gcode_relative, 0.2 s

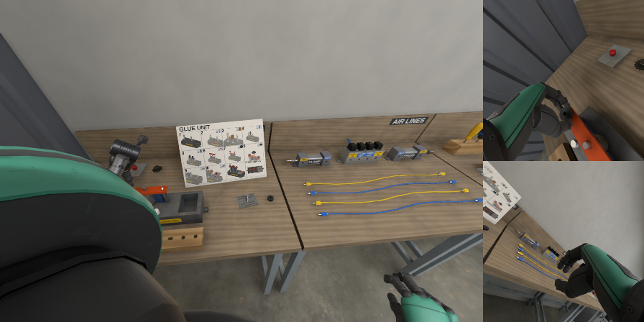R 365 -168 184, 70 11 -71, 65 31 69, 19, tips 15 30 124, 24 64 125, 6 64 125, -10 40 66, -22 39 59. L 192 665 168, 0 1 -100, 43 -90 -1, 21, tips 15 -28 124, 25 -62 126, 6 -65 125, -10 -43 56, -22 -41 51. Base. Head 34 40. Camera 73 48 668, 63 44 -64, 56 -83 0

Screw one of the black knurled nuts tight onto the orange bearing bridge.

T1 G91 G1 X0.0 Y0.0 Z0.0 A0.0 B0.0 C0.0 S19.8
T2 G91 G1 X0.0 Y0.1 Z-1.2 A0.0 B0.0 C0.0 S5.7
